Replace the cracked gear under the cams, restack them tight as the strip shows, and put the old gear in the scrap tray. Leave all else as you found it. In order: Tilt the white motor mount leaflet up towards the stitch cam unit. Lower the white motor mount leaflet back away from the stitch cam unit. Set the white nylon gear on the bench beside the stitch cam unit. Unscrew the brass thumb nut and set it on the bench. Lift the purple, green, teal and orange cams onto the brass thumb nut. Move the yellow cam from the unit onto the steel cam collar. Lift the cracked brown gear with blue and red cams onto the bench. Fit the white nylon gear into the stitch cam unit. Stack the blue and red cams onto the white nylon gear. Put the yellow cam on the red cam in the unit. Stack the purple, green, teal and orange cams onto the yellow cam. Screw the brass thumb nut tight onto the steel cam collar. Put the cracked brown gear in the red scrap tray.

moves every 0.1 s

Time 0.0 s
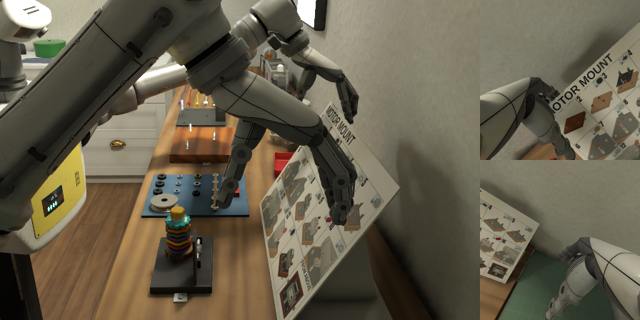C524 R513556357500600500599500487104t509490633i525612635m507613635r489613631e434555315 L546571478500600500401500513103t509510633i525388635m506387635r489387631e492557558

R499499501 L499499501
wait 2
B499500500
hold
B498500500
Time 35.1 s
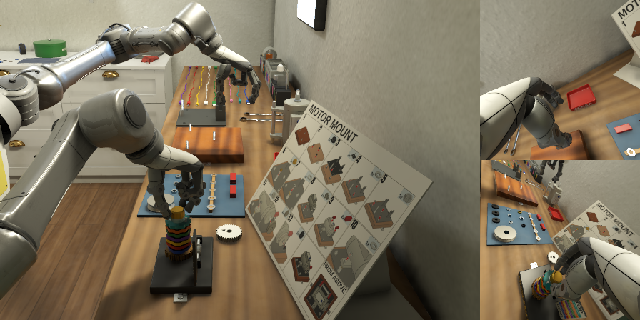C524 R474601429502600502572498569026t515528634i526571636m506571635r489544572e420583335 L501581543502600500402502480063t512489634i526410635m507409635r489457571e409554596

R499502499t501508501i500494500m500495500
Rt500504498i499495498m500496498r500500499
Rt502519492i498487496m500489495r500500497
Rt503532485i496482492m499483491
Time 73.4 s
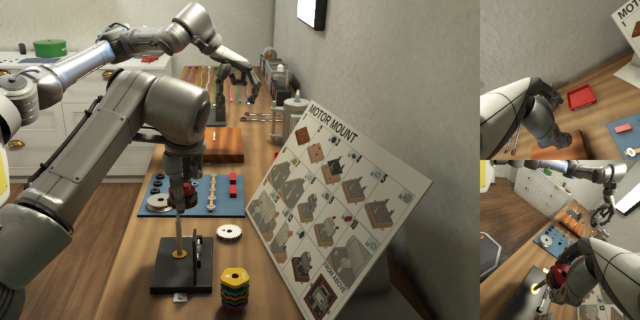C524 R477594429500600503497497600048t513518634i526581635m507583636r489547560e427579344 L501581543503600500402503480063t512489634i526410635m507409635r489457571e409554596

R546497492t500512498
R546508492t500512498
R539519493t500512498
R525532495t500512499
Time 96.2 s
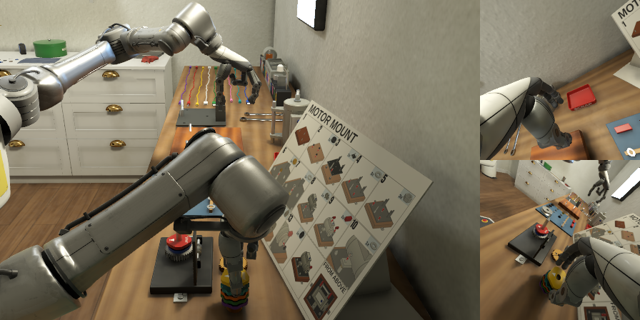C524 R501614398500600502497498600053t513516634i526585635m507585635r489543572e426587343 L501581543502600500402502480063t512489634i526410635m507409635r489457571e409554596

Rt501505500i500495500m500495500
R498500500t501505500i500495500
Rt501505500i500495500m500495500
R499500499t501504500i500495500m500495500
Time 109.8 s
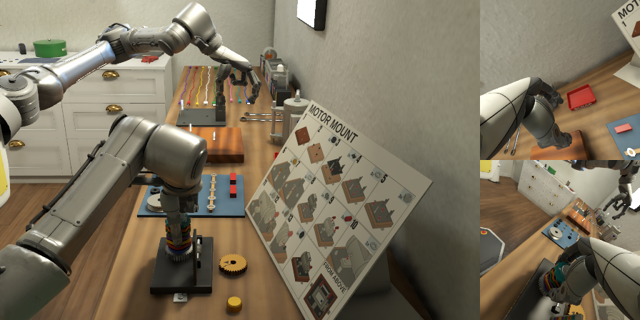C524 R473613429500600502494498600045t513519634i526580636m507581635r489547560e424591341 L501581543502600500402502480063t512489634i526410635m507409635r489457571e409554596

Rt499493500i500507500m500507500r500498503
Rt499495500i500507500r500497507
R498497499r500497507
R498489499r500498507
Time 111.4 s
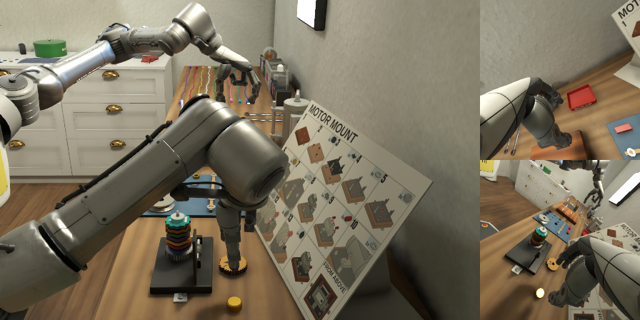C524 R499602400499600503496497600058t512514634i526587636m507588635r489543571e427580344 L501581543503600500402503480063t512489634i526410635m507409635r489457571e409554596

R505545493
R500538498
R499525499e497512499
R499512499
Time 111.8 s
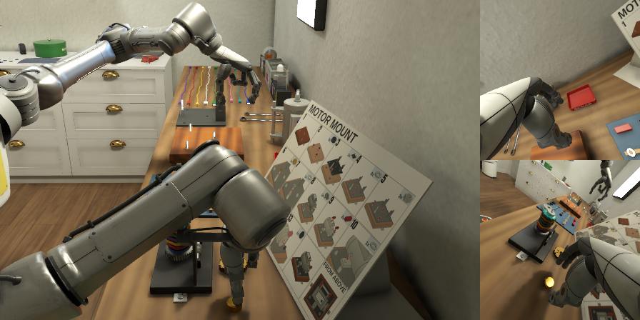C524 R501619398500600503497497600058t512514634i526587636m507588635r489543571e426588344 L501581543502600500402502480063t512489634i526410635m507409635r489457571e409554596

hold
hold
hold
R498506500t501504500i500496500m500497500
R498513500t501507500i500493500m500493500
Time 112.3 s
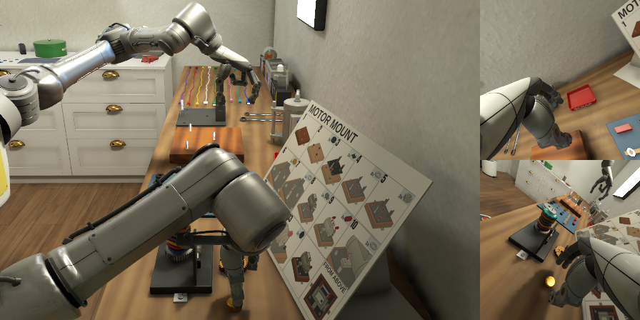C524 R501620398500600502497498600057t513514634i526587636m507587635r489543571e426589343 L501581543502600500402502480063t512489634i526410635m507409635r489457571e409554596

R499516499t502510500i500490500m500490500
R499515499t502510500i500494500m500494500
R499512499t501504500i500494500m500495500
R499507500t501503500m500496500
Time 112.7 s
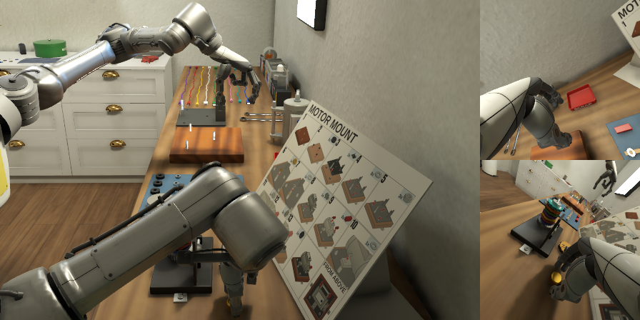C524 R501626398500600503497497600038t514524634i526578636m507579635r489543571e425593343 L501581543502600500402502480063t512489634i526410635m507409635r489457571e409554596

Rt500502499i500497499m500497499
Rt500501500i500499500m500499500
Rt500501500
hold
Ri500498500m500499500
R498500499t501504500i500495500m500495500
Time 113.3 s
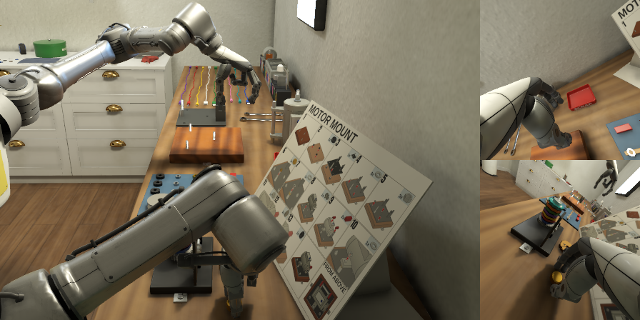C524 R501627398500600502496498600032t515526634i526574636m507575635r489543571e425593343 L501581543502600500402502480063t512489634i526410635m507409635r489457571e409554596

Rt501507500i500494500m500492500
R499500499t502509500i500494500m500490500
Rt501504500i500494500m500495500
Rt500499500i500499500m500499500
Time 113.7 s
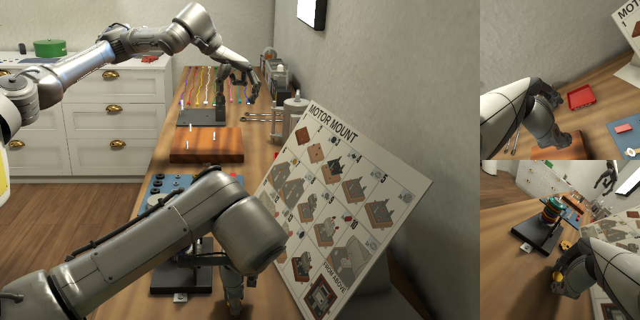C524 R501628398500600503497497600020t515532635i526568636m507568636r489543571e425594343 L501581543502600500402502480063t512489634i526410635m507409635r489457571e409554596

R498498500t500504498i499498499m500499498
R498490500t501510497i499497498m500497498r500500497
R499480499t501510497
R499470499t500507498r500500497
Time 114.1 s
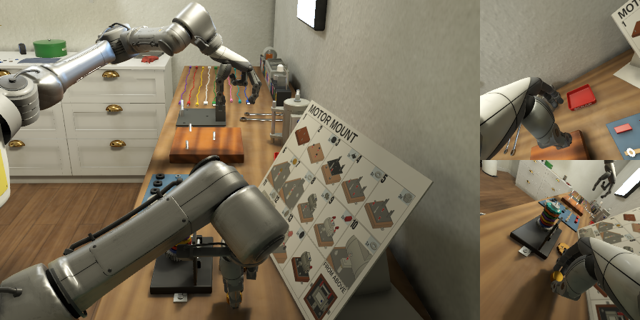C524 R501622398500600502496498600019t516533633i526568635m507568635r489543568e425592343 L501581543502600500402502480063t512489634i526410635m507409635r489457571e409554596

R499463500t500506499r500500497
R498460500t500506499r500500497
R497459501500499500500t500507498i499496499m499496498r500500497e505475504
R492459507500496500500t500509497i499495499m499495498r500501497
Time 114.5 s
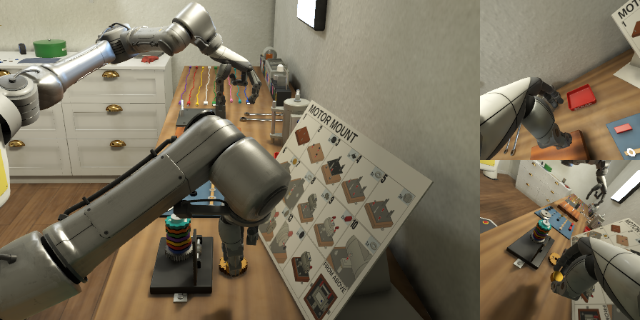C524 R500606398500600502495498600019t516533634i526568635m507568635r489543565e427583344 L501581543502600500402502480063t512489634i526410635m507409635r489457571e409554596

R485460516500492500500t500510497r500501497
R475469528500486500500t500510498r500501497
R466479538500480500500t500510498r500501498
R460490544500477500500t500510498
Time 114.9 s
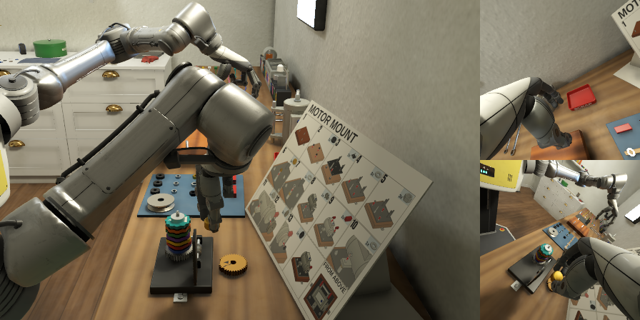C524 R489594412500600502472498596018t516533634i525568635m506568635r489545561e430577347 L501581543502600500402502480063t512489634i526410635m507409635r489457571e409554596

R459497546501476500500t500510498r500502499
R463500540501479501500t500510497
R470501531500483501500t500510497e508502515
R481506520500489501500t500509497
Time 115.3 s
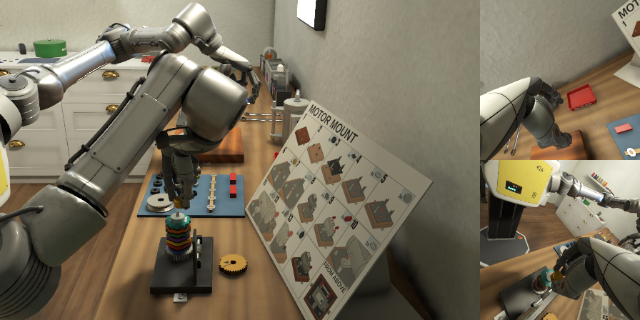C524 R475594427500600501447499585018t516533634i526568635m506568635r489546561e433578353 L501581543502600500402502480063t512489634i526410635m507409635r489457571e409554596

R490510511501494501500t499509498
R496508503t499508498m500496499
Rt499506498i500496499m500497499
R498499499t499506498
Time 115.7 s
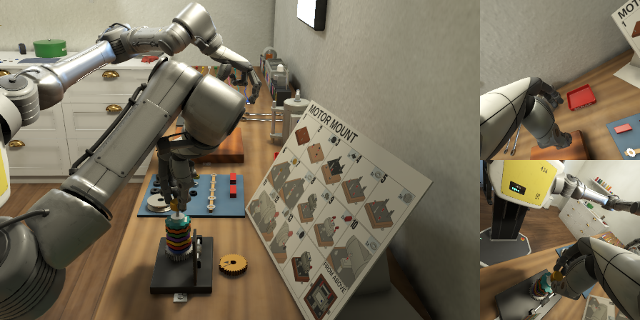C524 R474597429499600502444497583019t516533634i526567635m506568635r489546561e434580355 L501581543502600500402502480063t512489634i526410635m507409635r489457571e409554596

Rt499506498
Rt499507498i499497499
Rt499507498
R499500499t499507498
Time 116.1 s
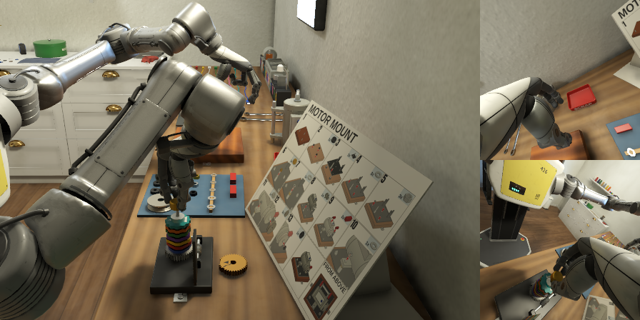C524 R474597429499600502444497583019t516533634i526568635m506568635r489546561e434580355 L501581543502600500402502480063t512489634i526410635m507409635r489457571e409554596

R499502500t499507498
R499504500t498506498
R499505500t498506498
R499505499t498506498
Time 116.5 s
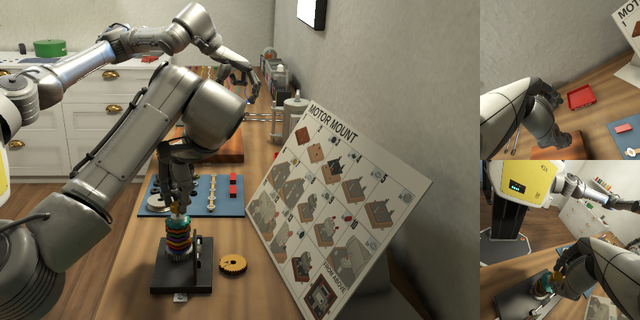C524 R474599430499600502444497583019t516533633i526567635m506568635r489546561e434581355 L501581543502600500402502480063t512489634i526410635m507409635r489457571e409554596

R499505499t498507498
R499503499500506500500t498507499
R499501499500516500500t498507499
R499499499500523499500t498507499m501498500
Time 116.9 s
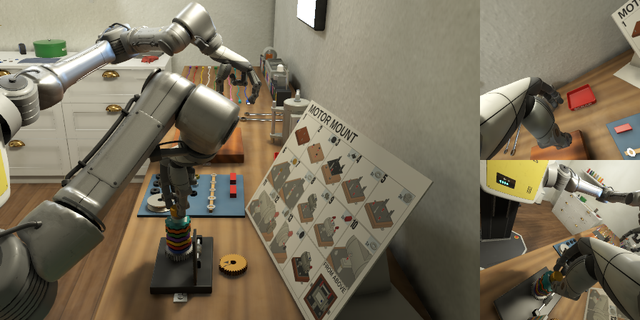C524 R474600429499600502453497588019t516533634i526567635m506568635r489546561e432583352 L501581543502600500402502480063t512489634i526410635m507409635r489457571e409554596

R499500499500526499500t498507498
R499500499501520500500t498508498i499496499m500497499
R499500499501510500500t498507498
Rt498508498m500496499
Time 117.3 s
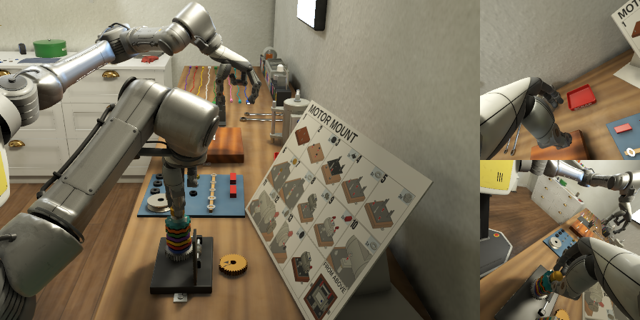C524 R474600429500600503479497598019t516533634i526568635m507568635r489546561e428584346 L501581543502600500402502480063t512489634i526410635m507409635r489457571e409554596

Rt498506498m500497499
Rt498507498
Rt499504499i500498499m500498499
R499499499t500501500i500501500m499500500
Rt500499500m500501500
Ri500501500m500501500
Rt500499500
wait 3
R504499500
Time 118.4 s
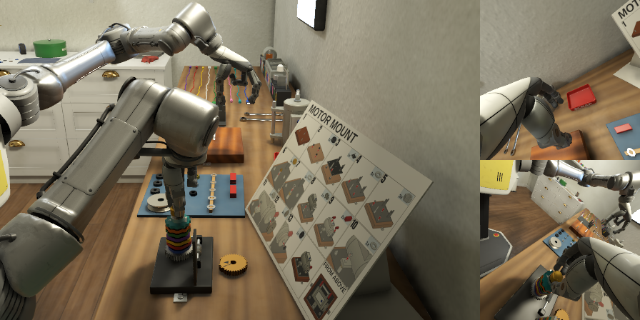C524 R474600429500600503479497598022t515531634i526569635m507569635r489546561e428584345 L501581543502600500402502480063t512489634i526410635m507409635r489457571e409554596

R512499501
R511500506t500501500
R499500512i499498500
R482499509i499500500m500501500r500499502
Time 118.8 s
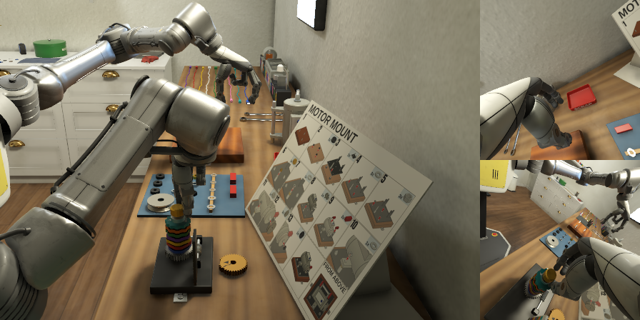C524 R478600431500600503479497598022t515531634i526570635m507569635r489546561e430584349 L501581543502600500402502479063t512489634i526410635m507409635r489457571e409554596

R467499496t500499500i500501500r500498505
R467500484t501507499e484502476
R483499476t502512498
R508500478t501504499r500500503
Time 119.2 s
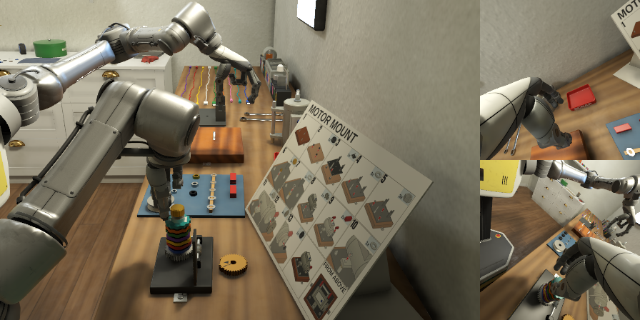C524 R467600429501600502479498598025t515529634i526570635m507570635r489544565e425584341 L501581543503600500402503480063t512489634i526410635m507409635r489457571e409554596

R530501489t500501500r500499504
R537500504t500499500
R533501515m497486496
R515501518t500499500i496490498m499489497r500500501
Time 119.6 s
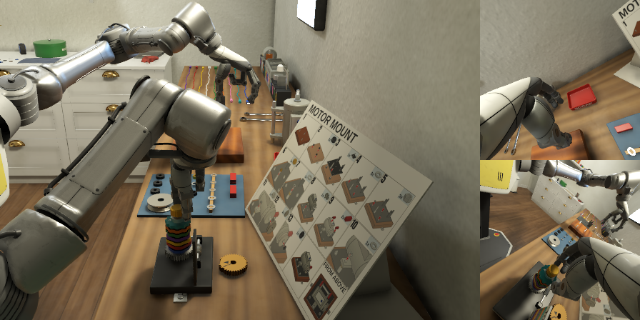C524 R479600429499600503479497598026t515531634i527576636m507572635r489543569e430583348 L501581544502600500402502479063t512489634i526410635m507409635r489457571e409554596

R490499518i498492499m500498500
R470497510i500499500m500501501r500500501
R460498495r500500501
R466500483r500500501
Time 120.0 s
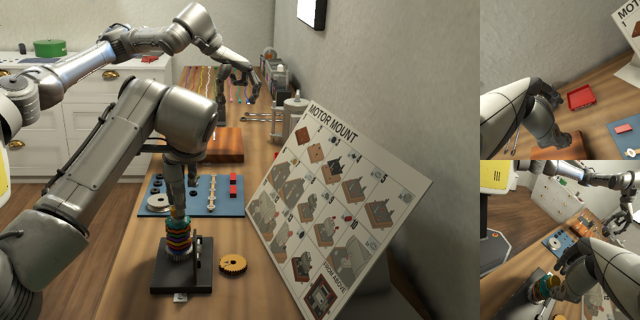C524 R471600432500600502479498598032t514522635i526570635m507570635r489543570e428584345 L501581543502600500402502480063t512489634i526410635m507409635r489457571e409554596

R485500476t502511499
R510500479t501503500
R531500489
R537500504t500499500r500500501e516492522
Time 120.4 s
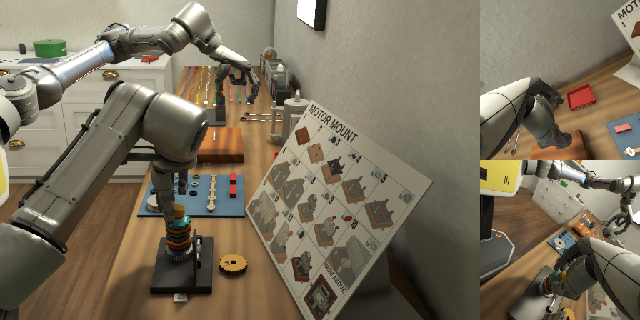C524 R470600425500600503479497598027t515532634i526570635m508579638r489543571e426585343 L501581543503600500402503479063t512489634i526410635m507409635r489457571e409554596

R532501515m498485496e518493527
R515501518i496490498m499489496e513495520
R491500518i498492498m500498499e504502507
R471497510i500499500m500501501e495503492
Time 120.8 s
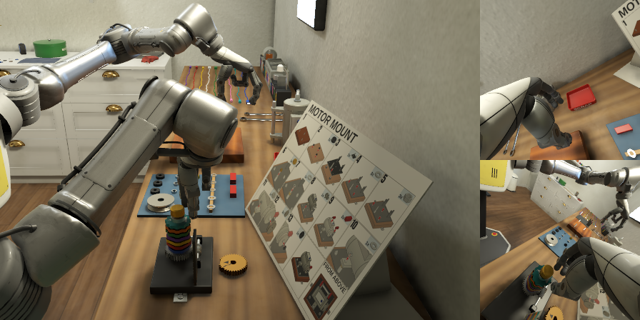C524 R479601432499600503479497598022t515531634i525570635m506568634r489543572e431583350 L502582543502600500402502480063t512489634i526410635m507409635r489457571e409554596

R460497496e487505480
R466500484m500502501
R484500476t502511499
R510500478t501503500
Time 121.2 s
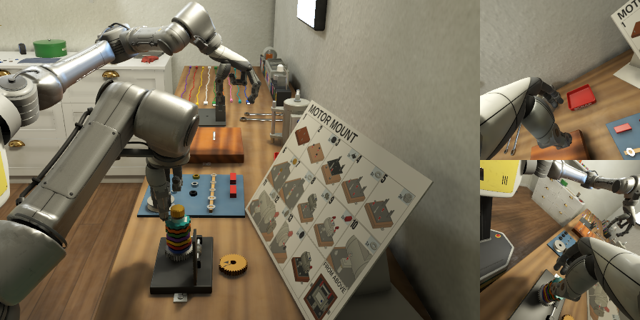C524 R467600427501600503479498598024t515530634i526570635m507571636r489543572e425584341 L501581543503600500402503480063t512489634i526410635m507409635r489457571e409554596

R531501489
R537500504t500499500
R532501515m498485496
R515501518i496490498m499489496
